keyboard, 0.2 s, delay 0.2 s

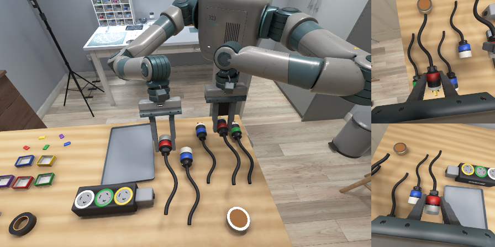R -83 505 397, 4 91 -42, -100 0 -10, 44. L 120 502 478, 1 98 -18, -100 0 -6, 41. Camera 587, -2 70 71, 100 3 0

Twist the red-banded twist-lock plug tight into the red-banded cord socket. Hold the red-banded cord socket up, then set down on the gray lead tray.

R> d8 r12 s1 i2 l2 x10 L> d2 r32 s6 k3 e7 j1 x40
